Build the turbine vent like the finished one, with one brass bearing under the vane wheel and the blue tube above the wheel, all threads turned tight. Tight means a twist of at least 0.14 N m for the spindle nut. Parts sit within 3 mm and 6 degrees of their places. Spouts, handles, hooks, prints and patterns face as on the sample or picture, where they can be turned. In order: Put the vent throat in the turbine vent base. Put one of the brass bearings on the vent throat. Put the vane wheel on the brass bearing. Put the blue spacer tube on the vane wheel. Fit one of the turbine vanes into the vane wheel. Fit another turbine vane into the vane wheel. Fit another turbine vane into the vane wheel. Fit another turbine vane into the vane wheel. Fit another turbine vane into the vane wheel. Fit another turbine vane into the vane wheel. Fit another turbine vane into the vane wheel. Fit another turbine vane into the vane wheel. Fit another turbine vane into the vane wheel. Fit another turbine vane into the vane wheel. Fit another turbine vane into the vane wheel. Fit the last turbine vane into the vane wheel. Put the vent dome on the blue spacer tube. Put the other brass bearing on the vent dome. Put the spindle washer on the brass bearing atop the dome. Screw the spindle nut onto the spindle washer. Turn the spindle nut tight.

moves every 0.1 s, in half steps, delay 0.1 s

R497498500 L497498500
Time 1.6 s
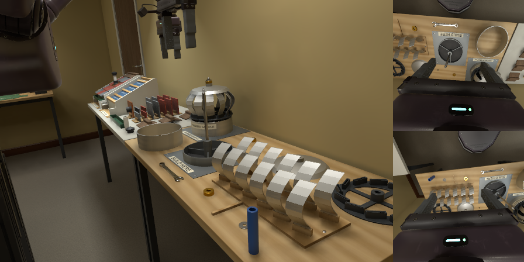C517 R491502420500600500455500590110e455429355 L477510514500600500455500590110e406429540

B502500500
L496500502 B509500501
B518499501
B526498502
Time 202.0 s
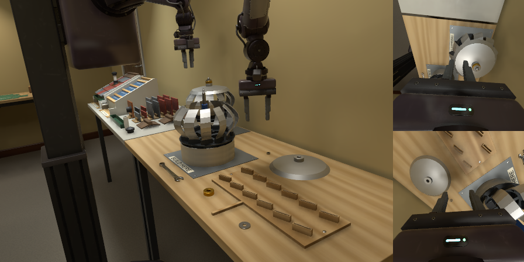C517 R550567478500600499400500509052e537456417 L488526599500600500589500547022e417436590

R592570485
R593568488501502498500e501566534
R581560490501504498500
R566550490
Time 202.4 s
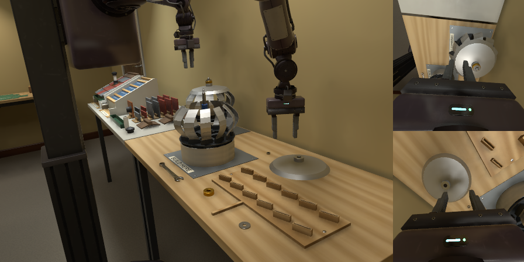C517 R570583475500600499401500511052e538469424 L488526599500600500589500547022e417437590

R546532496501502498500e494546534
R526520495e494538521
R510508497
hold
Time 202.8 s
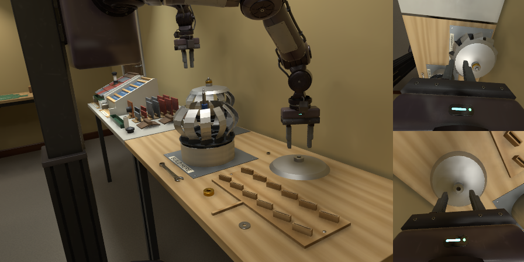C517 R578588475500600500401500512052e537475427 L488526599500600500589500547022e417436590

hold
hold
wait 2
R498508496
R497520498
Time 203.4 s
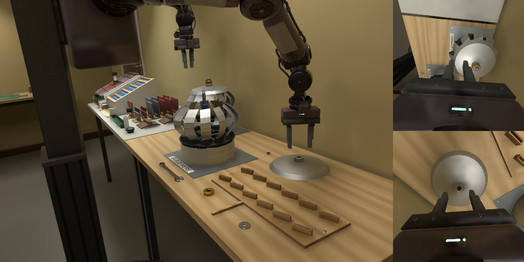C517 R578589475500600500401500512052e537476428 L488526599500600500589500547022e417436590

R495536496502502501500
R497544498502502501468
R497538498
R497524498
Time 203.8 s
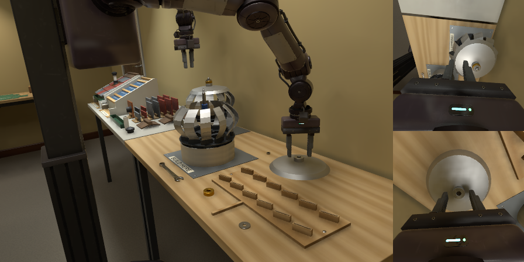C517 R577597475499600500401499513052e535482431 L488526599500600500589500547022e417436590

R497510498
hold
hold
hold
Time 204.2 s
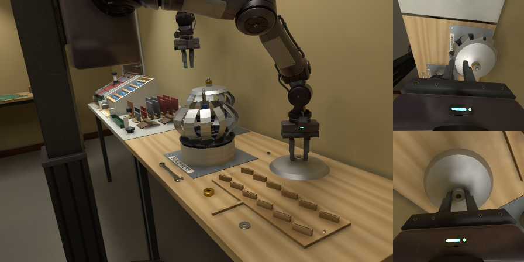C517 R577599475500600500401500513031e535483431 L488526599500600500589500547022e417436590

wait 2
R500486497
R496470499
R485446506
R470424510
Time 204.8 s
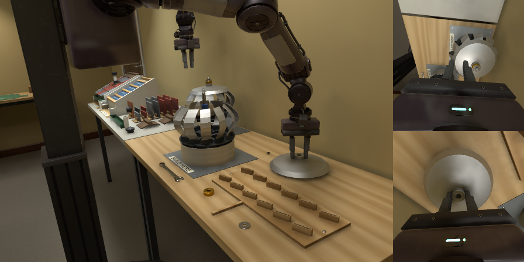C517 R577595475500600500401500513031e536479428 L489526599500600499589501547022e417436590

R458406518e511440473
R447396522e509434479
R445392526
R445392526
